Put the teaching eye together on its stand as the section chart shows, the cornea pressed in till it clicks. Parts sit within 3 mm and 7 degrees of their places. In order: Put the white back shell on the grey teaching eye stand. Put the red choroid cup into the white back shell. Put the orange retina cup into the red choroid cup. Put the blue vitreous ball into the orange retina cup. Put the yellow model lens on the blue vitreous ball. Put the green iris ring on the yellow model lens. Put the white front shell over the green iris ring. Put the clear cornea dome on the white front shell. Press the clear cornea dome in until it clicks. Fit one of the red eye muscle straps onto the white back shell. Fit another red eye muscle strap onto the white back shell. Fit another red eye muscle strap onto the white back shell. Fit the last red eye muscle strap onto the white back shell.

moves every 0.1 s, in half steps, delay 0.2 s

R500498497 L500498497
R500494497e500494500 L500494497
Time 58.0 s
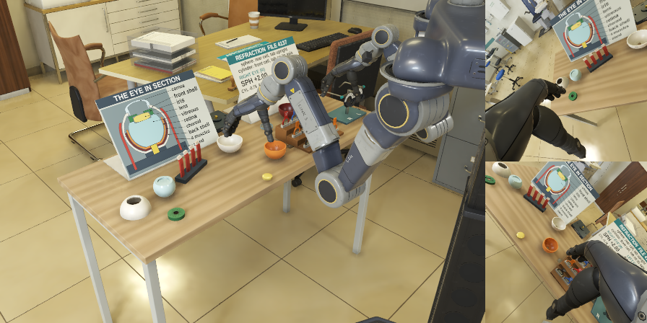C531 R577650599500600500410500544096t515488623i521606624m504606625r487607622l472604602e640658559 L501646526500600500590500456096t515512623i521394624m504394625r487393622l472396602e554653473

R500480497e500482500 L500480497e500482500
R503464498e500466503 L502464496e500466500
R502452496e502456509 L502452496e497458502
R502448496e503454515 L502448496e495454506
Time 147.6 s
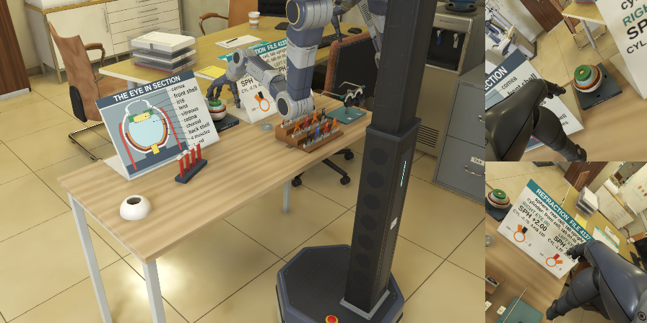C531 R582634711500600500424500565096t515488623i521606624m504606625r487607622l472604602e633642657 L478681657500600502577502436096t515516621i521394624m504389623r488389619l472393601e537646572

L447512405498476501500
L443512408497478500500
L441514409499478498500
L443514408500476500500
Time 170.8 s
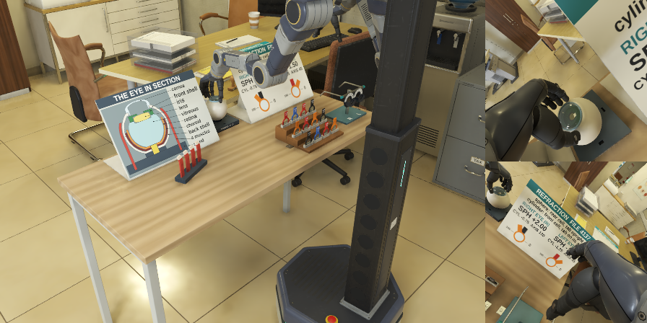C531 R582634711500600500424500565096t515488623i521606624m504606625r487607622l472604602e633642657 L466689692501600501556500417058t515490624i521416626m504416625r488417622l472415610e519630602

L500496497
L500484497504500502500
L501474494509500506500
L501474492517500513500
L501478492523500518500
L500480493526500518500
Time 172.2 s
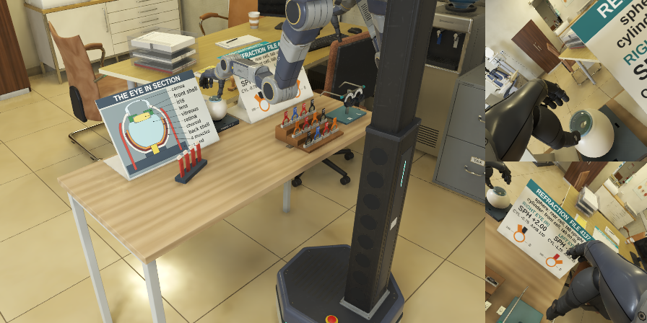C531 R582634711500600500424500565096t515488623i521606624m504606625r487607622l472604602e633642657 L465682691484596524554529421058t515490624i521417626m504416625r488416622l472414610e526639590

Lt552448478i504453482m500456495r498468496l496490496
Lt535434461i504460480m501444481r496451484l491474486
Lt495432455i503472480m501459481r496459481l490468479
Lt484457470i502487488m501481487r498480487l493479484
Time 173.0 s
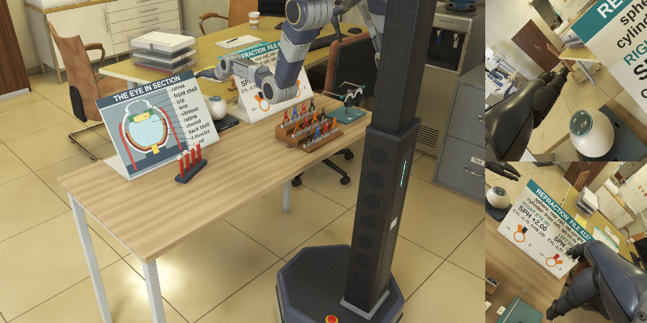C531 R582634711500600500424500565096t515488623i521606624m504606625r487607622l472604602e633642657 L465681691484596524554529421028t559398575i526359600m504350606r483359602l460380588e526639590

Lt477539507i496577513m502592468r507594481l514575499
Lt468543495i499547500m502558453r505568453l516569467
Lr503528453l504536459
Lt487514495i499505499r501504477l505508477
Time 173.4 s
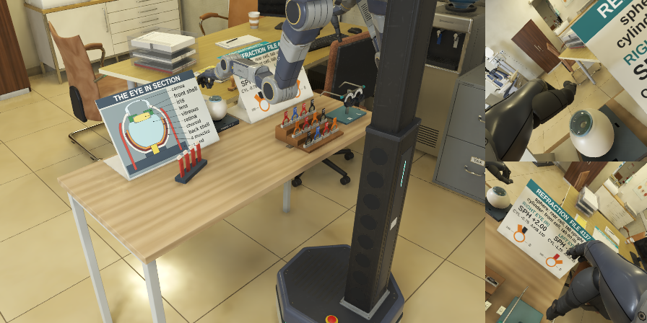C531 R582634711500600500424500565096t515488623i521606624m504606625r487607622l472604602e633642657 L465682691484596524554529421000t540432588i517440628m505449598r488448601l473442597e526639590

Lt493504498i500503499m500501494l503500494
L500500497t498502499i500503499l501500496
L500508497t499502499m500500497
L500518497i500501500
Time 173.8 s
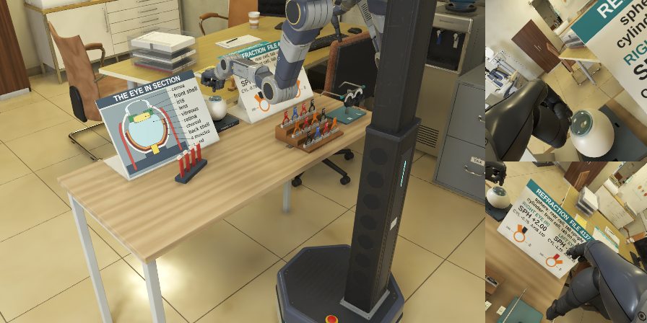C531 R582634711500600500424500565096t515488623i521606624m504606625r487607622l472604602e633642657 L465682691484596524554529421000t522454581i517451625m506457576r490460566l477462563e526639590

L500516497
L500510497
L500510497
L500514497
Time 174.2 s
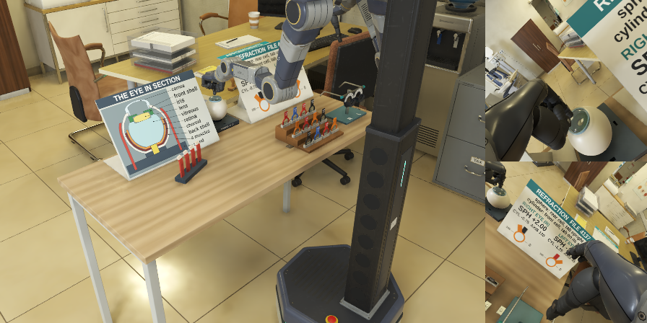C531 R582634711500600500424500565096t515488623i521606624m504606625r487607622l472604602e633642657 L465685691484596524554529421000t521456581i517452625m506457574r490460566l477462560e526639590

L500518497
L502524496
L504530495
L504532495i500498501
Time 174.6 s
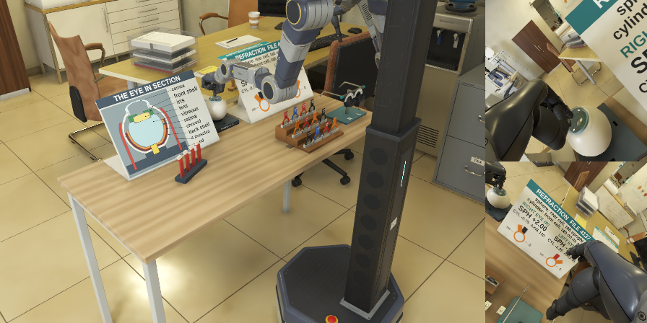C531 R582634711500600500424500565096t515488623i521606624m504606625r487607622l472604602e633641657 L465686691483595525553530421000t521456580i517454624m506457574r490460566l477462560e525639590

L502534493i500497501
L502532493
L504524492i499496501
L504516492
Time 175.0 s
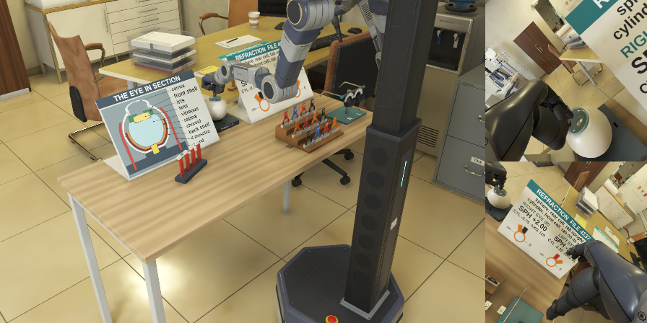C531 R582634711500600500424500565096t515488623i521606624m504606625r487607622l472604602e633641657 L465686692483595526553532422000t521456580i518454624m506457574r490460566l477462560e525638591

L504506495i499498501
L504498495i499497501
L504488495
L502478496i500499500
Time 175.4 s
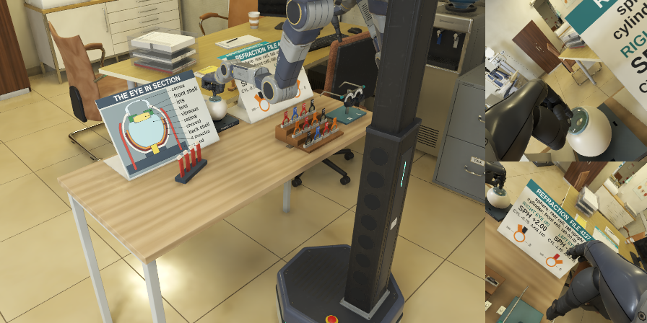C531 R582634711500600500424500565096t515488623i521606624m504606625r487607622l472604602e633642657 L465686691484595525554530421000t521456580i517452624m506457574r490460566l477462560e525639590

L502468496i500501500
L502466496i500503499
L500478497i500502500
L499492498
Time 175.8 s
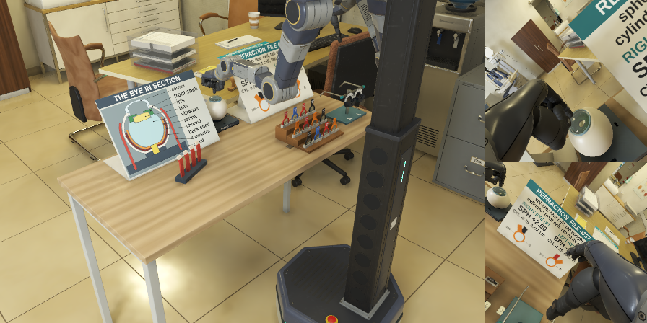C531 R582634711500600500424500565096t515488623i521606624m504606625r487607622l472604602e633642657 L465682691484596524554529421000t521456580i517451625m506457574r490460566l477462560e526639590

hold
hold
Li500498501
Lt500499507i499490503
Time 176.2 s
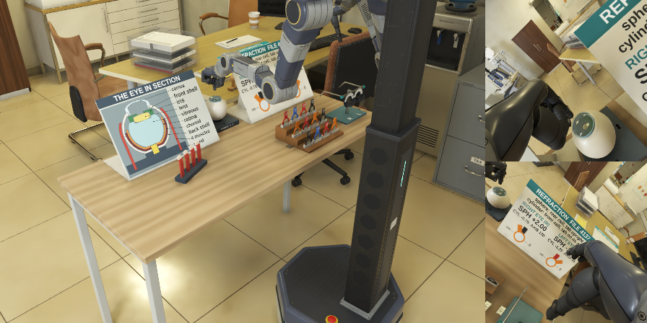C531 R582634711500600500424500565096t515488623i521606624m504606625r487607622l472604602e633642657 L465679691484596524554529421000t521456580i517454624m506457574r490460566l477462560e526639590

Lt498507527i497471505
Lt495530541i497455501l501499500
Lt494553533i499455497
Lt496546515i500469495
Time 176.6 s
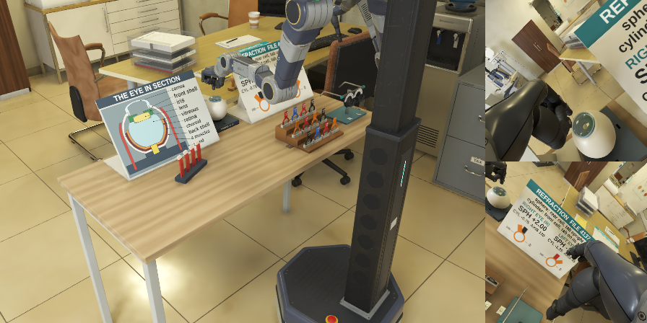C531 R582634711500600500424500565096t515488623i521606624m504606625r487607622l472604602e633642657 L465679691484596524554529421000t521456591i516441627m506457574r490460566l477462560e526639590

Lt499526500l501500500
Lt500509498
Lt500503499
L500496497t499494501i500504501
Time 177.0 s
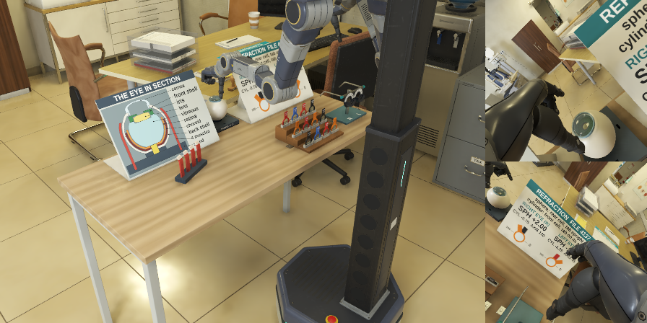C531 R582634711500600500424500565096t515488623i521606624m504606625r487607622l472604602e633642657 L465679691484596524554529421069t515510624i515395624m506457574r490460566l479461560e526639590

L501480494t499488501i500512502
L501466487498504501500t500486501i500512501
L497468462497510502500t500489500i500512500
L491480434497518502500t500490500i500510500
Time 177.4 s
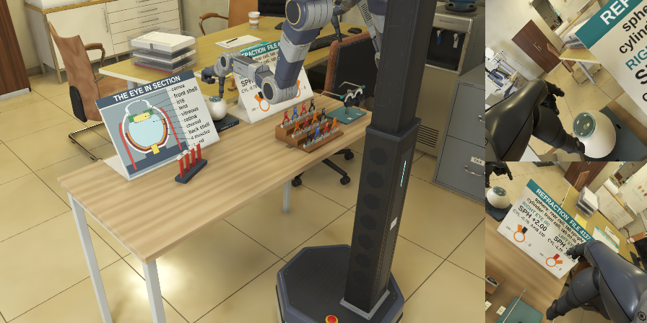C531 R582634711500600500424500565096t515488623i521606624m504606625r487607622l472604602e633642657 L465676691484596524553529420056t515502625i515404626m506457574r490460566l479461560e526639589

L488494412494524502500t500489500i500511500
L482502401494528502500t500489500i500511500
L478506399493528500500t500490500i500511500
L475508399493528500500t500491500i500512500
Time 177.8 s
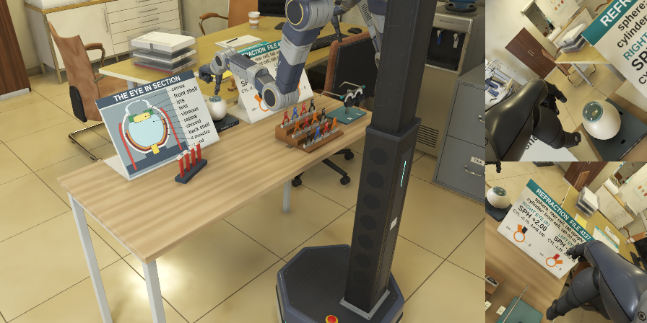C531 R582634711500600500424500565096t515488623i521606624m504606625r487607622l472604602e633642657 L464673678485596523543527414038t515490625i515416626m506457574r490460566l479461560e526642581

L475510399491530502500t500491500i500511500
L475512399491528502500t500491500i500506500
L474512400490528500500t500496500i500504500
L473512399492528499500t500499499i500504499
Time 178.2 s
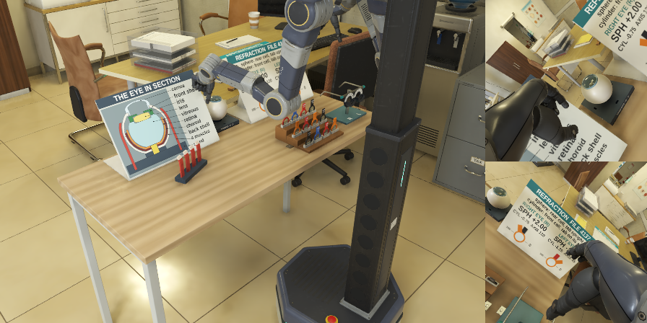C531 R582634711500600500424500565096t515488623i521606624m504606625r487607622l472604602e633642657 L459675656488597520522522405019t515478625i515431626m506457574r490460566l479461560e527644573

L473510399492528499500t501495498i501508498m500499499r500500499l500500499
L473512399489528498500t500498500i500501500m500499500r499500500l500500499
L474512400489528498500r500500501l501500500
L474510400490528497500i499497501r500500501l500500501e457486499
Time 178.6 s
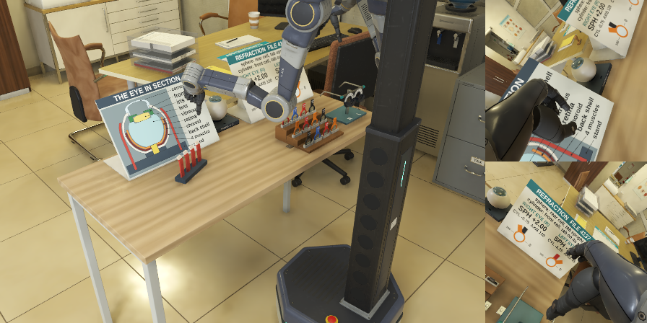C531 R582634711500600500424500565096t515488623i521606624m504606625r487607622l472604602e633642657 L453677635492598516502517401010t515472624i516437625m506457574r490460566l479461560e524644570

L474510400489528498500
L474512400489528498500
L474514400488526497500
L476514403488526497500
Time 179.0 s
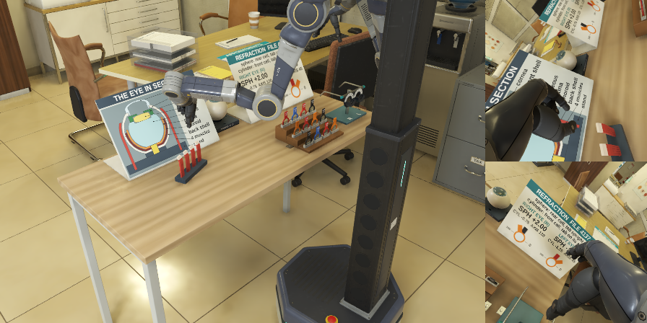C531 R582634711500600500424500565096t515488623i521606624m504606625r487607622l472604602e633642657 L447680610495599510478508403011t515472625i515435626m506456574r490460566l478461560e512640568

L478516412489526495500
L482522424490522497500
L488530447493514498500
L495532469496506498500
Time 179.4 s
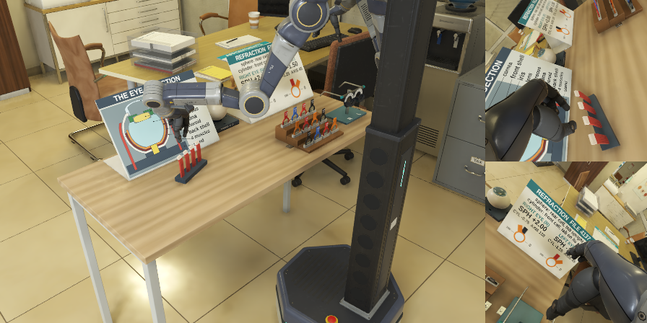C531 R582634711500600500424500565096t515488623i521606624m504606625r487607622l472604602e633642657 L442684590499600503459502409011t515472625i515435626m506456574r490460567l478461560e502635563

L498520487498502501500
hold
L502498499498500501500
hold
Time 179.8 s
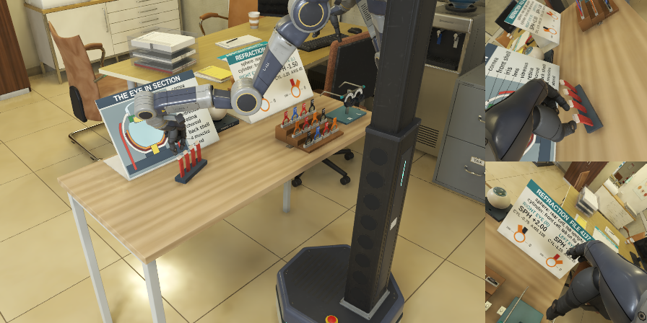C531 R582634711500600500424500565096t515488623i521606624m504606625r487607622l472604602e633642657 L440690584500600501455501411011t515472625i515435626m506456574r490460567l478461560e499633561

L502502499
L502516499
L500528497
L500530497
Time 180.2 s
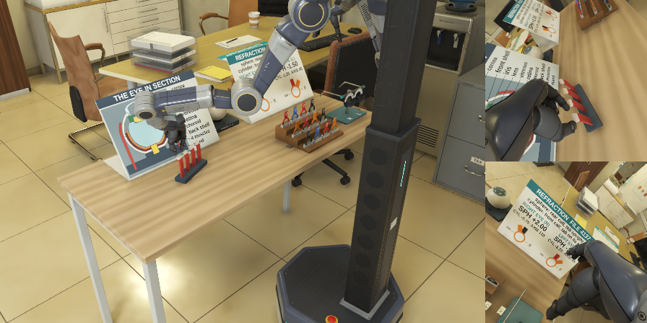C531 R582634711500600500424500565096t515488623i521606624m504606625r487607622l472604602e633642657 L440691583500600500455500411011t515472625i515435626m506456574r490460567l478461560e499633561

L503526498
L503514498
L502504499
hold
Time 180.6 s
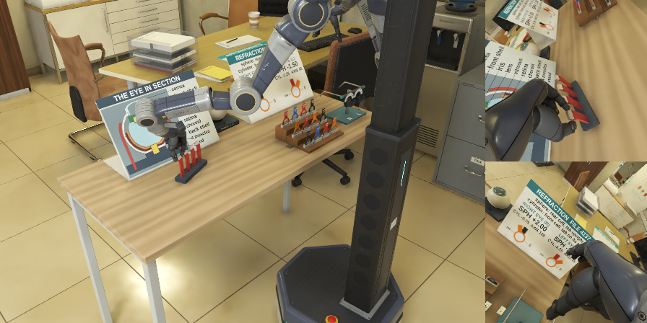C531 R582634711500600500424500565096t515488623i521606624m504606625r487607622l472604602e633642657 L440696583500600500455500411011t515472625i515435626m506456574r490460567l478461560e499633561

hold
hold
hold
L503498500
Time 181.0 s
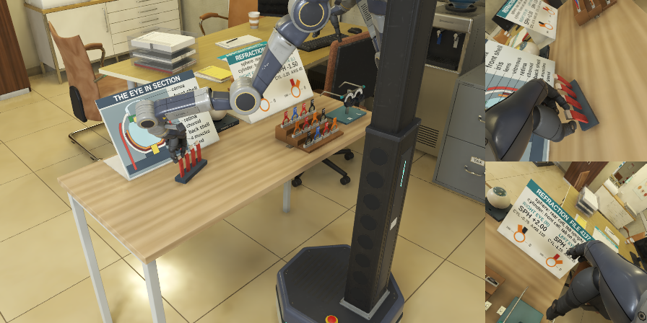C531 R582634711500600500424500565096t515488623i521606624m504606625r487607622l472604602e633642657 L440697583500600500455500411011t515472625i515435626m506456574r490460567l478461560e498633561

hold
L503498500
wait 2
L503500500t500495500i500505500
L504500502t500494500i500506500
Lt500494500i501507500
Lt500497499i500504499r500500499
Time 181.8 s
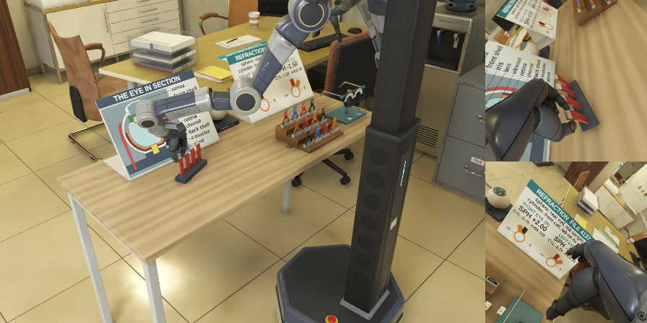C531 R582634711500600500424500565096t515488623i521606624m504606625r487607622l472604602e633642657 L440697583500600500455500411009t515470625i515436626m506456574r490460567l478461560e499633561

Lt501493497i501508497m500500498r500500498l501500498
Lt501492497m500500497r500500497l501500497
Lt501490498i501508498r500500497
L502496499t501491498m500500497r500500497l501500497
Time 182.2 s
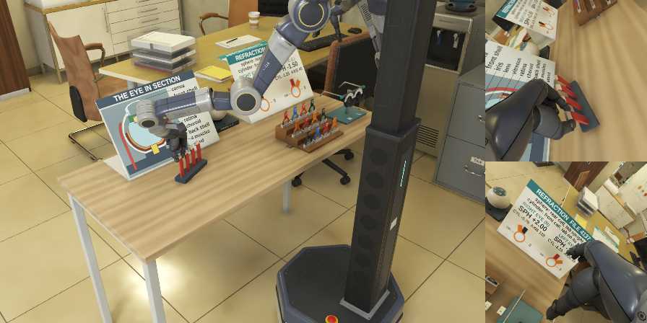C531 R582634711500600500424500565096t515488623i521606624m504606625r487607622l472604602e633642657 L441697584500600500455500411006t515468624i515440626m506456573r490460565l479461559e499633561

L502492499m500500497r500500497
L502486499
L502480499m500500497r500500497l500500498
L502476499
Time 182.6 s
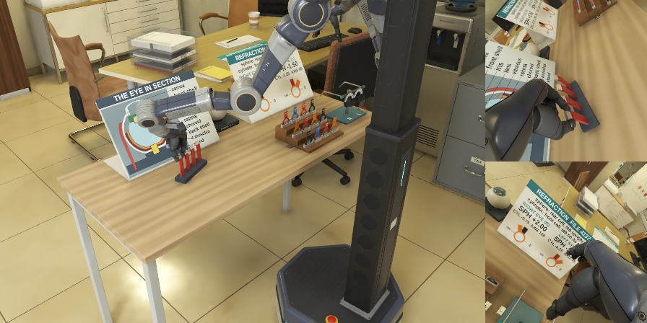C531 R582634711500600500424500565096t515488623i521606624m504606625r487607622l472604602e633642657 L441696584500600500455500411005t515468625i515439626m506456569r490460561l479461556e499633561

L502472499m500500497r500499498l500499498
L503472500
L503484500
Lm500500498r500499499l500499499
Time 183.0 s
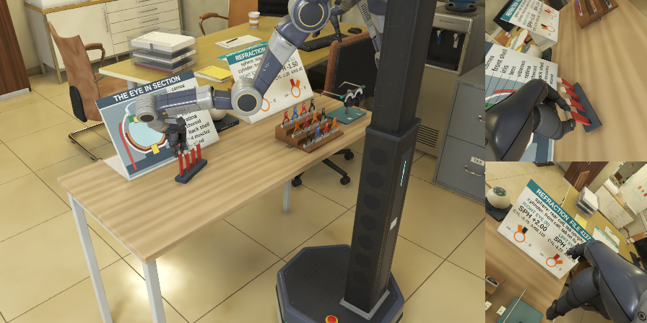C531 R582634711500600500424500565096t515488623i521606624m504606625r487607622l472604602e633642657 L440692584500600500455500411005t515468625i515439626m506455567r490460559l479460554e500633561

L502498499
hold
L503496500
L510484500500496500500
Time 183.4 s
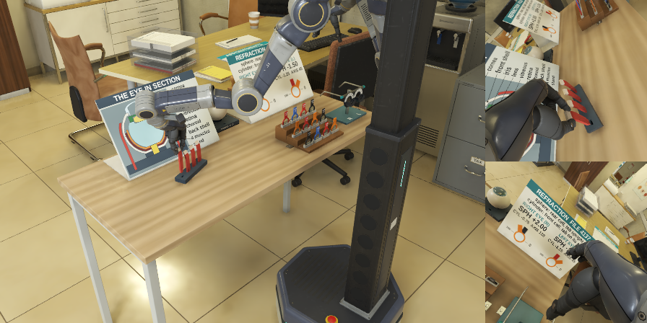C531 R582634711500600500424500565096t515488623i521606624m504606625r487607622l472604602e633642657 L440690584500600500455500411005t515468625i515439626m506455564r490459558l478459552e500633561

L520470503500490500500
L530458508500480500500
L541452512500474500500
L549452519500470500500
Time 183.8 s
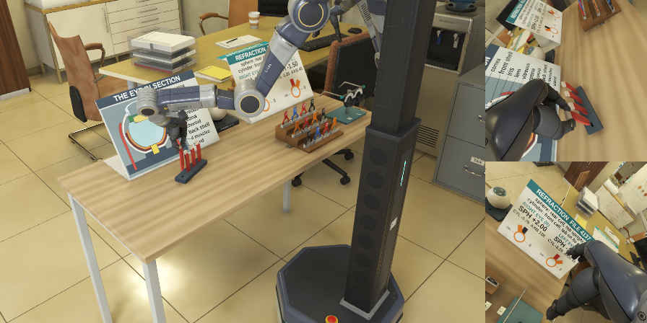C531 R582634711500600500424500565096t515488623i521606624m504606625r487607622l472604602e633642657 L442686584500600500458500409005t515468625i515439626m506455564r490459558l478459552e503635562

L552456527500468500500
L554462537502468499500
L552470544502468499500
L550476548502468499500
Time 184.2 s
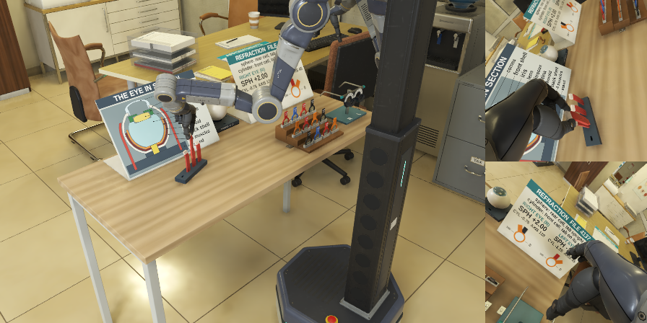C531 R582634711500600500424500565096t515488623i521606624m504606625r487607622l472604602e633642657 L452676588499600500480499402005t515468625i515439626m506455564r490459558l478459552e516642564

L549478553500468500500
L549482556500468500500
L549484556502468499500
L547484554502468499500
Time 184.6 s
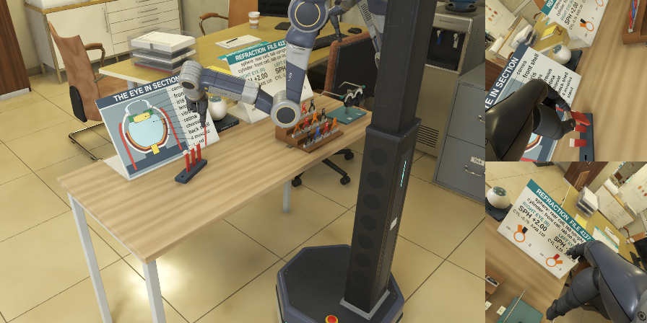C531 R582634711500600500424500565096t515488623i521606624m504606625r487607622l472604602e633641657 L464670601499600500507500400005t515468625i515439626m506455564r490459558l478459552e534646564

L542486551500470500500
L525492531500482500500
L509498508
L502500499
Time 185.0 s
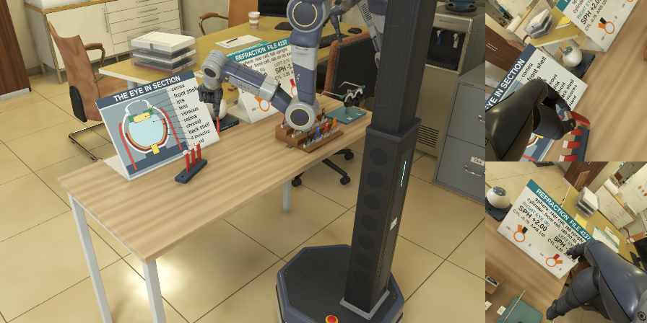C531 R582634711500600500424500565096t515488623i521606624m504606625r487607622l472604602e633641657 L474667613500600500529500404005t515468625i515439626m506455564r490459558l478459552e543647561

hold
hold
hold
L500500497
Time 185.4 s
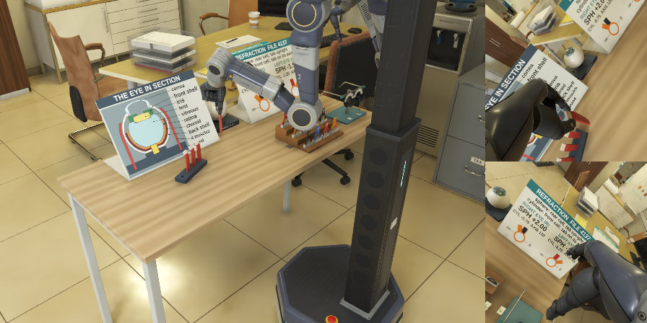C531 R582634711500600500424500565096t515488623i521606624m504606625r487607622l472604602e633641657 L474667613500600500530500405005t515468625i515439626m506455564r490459558l478459552e543647561

L499500496
hold
L500500497
hold
hold
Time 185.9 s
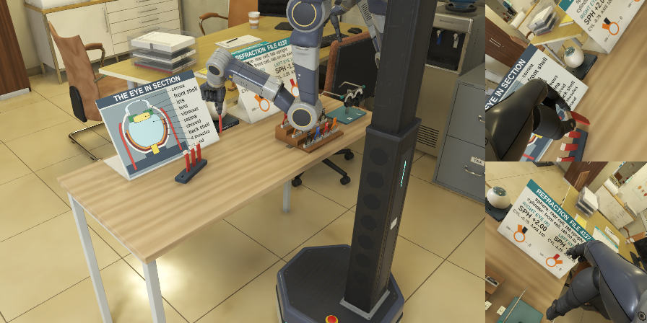C531 R582634711500600500424500565096t515488623i521606624m504606625r487607622l472604602e633641657 L474667613500600500530500405005t515468625i515439626m506455564r490459558l478459552e543647561

B501503497
B506513488
B514525476
B521537465
B525545457
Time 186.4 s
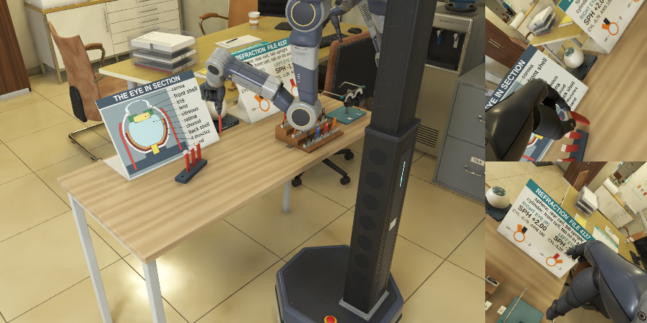C531 R583634711500600500425500566096t515488623i521606624m504606625r487607622l472604602e632641655 L473666614500600500529500404005t515468625i515439626m506455564r490459558l478459552e541647561

B527550453
Li501509497r499499499 B528550452
B527547455
B522540461
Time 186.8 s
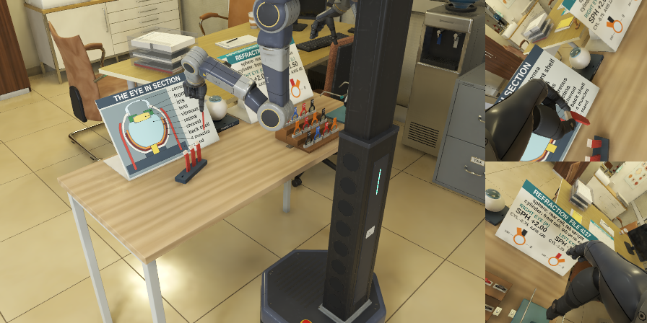C531 R576634703500600500434500575096t515488623i521606624m504606625r487607622l472604602e619642643 L455667621500600500517500401005t515468625i515439626m506455564r490459558l478459552e517647560

B516529471
B509517483
hold
hold
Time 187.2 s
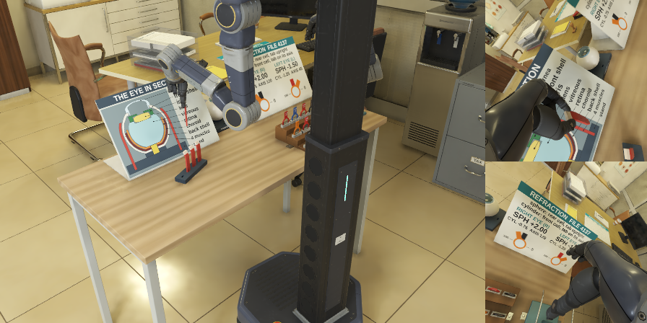C531 R570634698500600500443500582096t515488623i521606624m504606625r487607622l472604602e606642632 L441667631501600500505500400005t515468625i515440626m506455564r490458557l478459552e495647563

hold
hold
hold
hold
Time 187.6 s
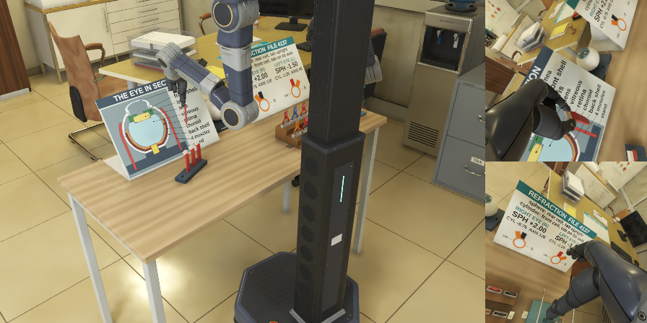C531 R572634697500600500444500583096t515488623i521606624m504606625r487607622l472604602e605642631 L442667631500600500504500400005t515468625i515440626m506455564r490458557l478459552e494647563

hold
hold
hold
hold
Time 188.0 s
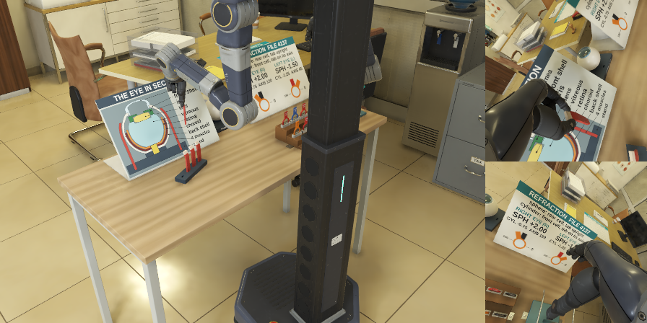C531 R570634697500600500444500583096t515488623i521606624m504606625r487607622l472604602e605641632 L440667632500600500504500400005t515468625i515440626m506455564r490458557l478459552e493647563

L522500526500492500500
L540500555500486500500
L554500570501482502500
L558498576501480502500
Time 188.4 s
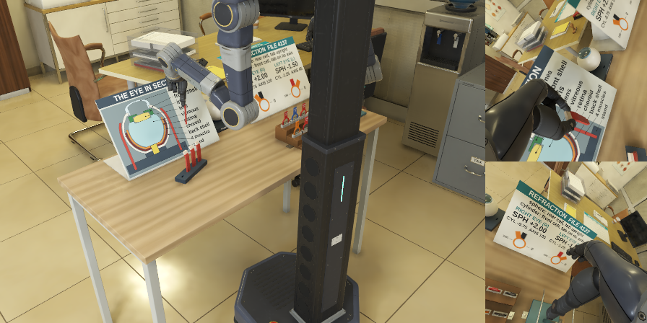C531 R571634697500600500444500583096t515488623i521606624m504606625r487607622l472604602e605642632 L442667634500600500506500400005t515468625i515440626m506455564r490458557l478459552e494647563

L561498577501480502500
L560498578503478500500
L561500577503478500500
L560500578503478500500
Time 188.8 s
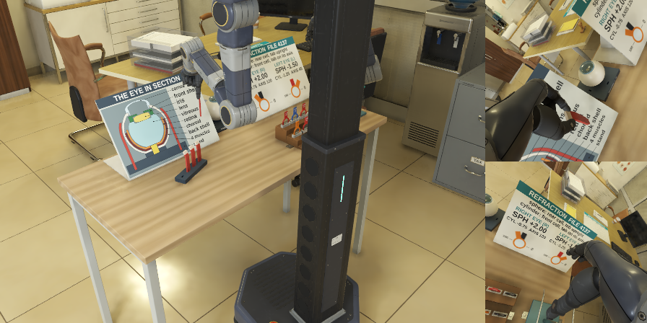C531 R571634697500600500444500583096t515488623i521606624m504606625r487607622l472604602e605641632 L455667651499600500520500402005t515468625i515440626m506455564r490458557l478459552e492647563

L560500578503478500500
L558500579502480499500
L554504580502480499500
L546508583501478502500
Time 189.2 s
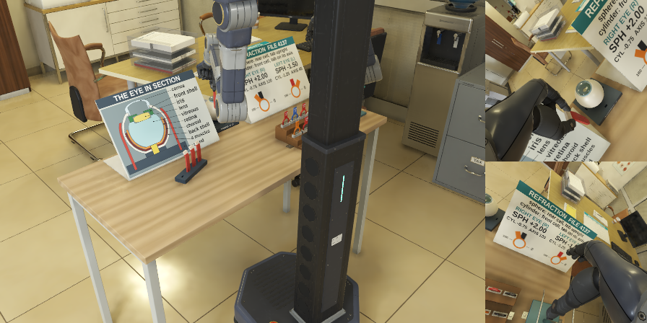C531 R571634697500600500444500583096t515488623i521606624m504606625r487607622l472604602e605641632 L468667668499600501536501407005t515468625i515440626m506455564r490458557l478459552e486646572

L536514586501478502500
L521522586503478500500
L503538582504480499500
L490552572502480499500
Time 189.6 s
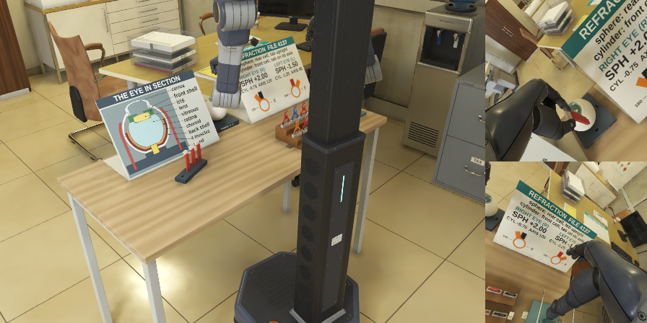C531 R571634697500600500444500583096t515488623i521606624m504606625r487607622l472604602e605642632 L478670687498600500551501414005t515468625i515440626m506455564r490458557l478459552e483641589

L487564539502480499500
L490568510503482500500
L487562489503488500500
L485546483
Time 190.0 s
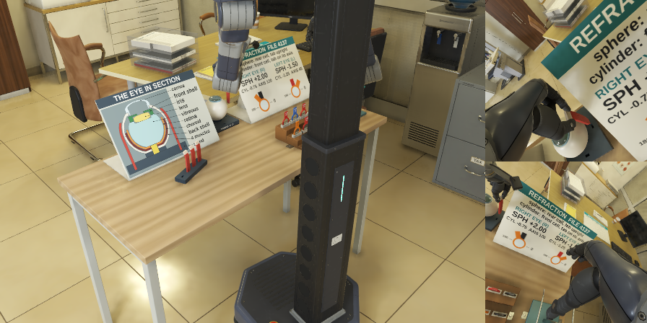C531 R571634698500600500444500583096t515488623i521606624m504606625r487607622l472604602e605642631 L478681703498600500563502423005t515468625i515440626m506455564r490458557l478459552e484635603

L488526487502498499500
L495508494
hold
hold
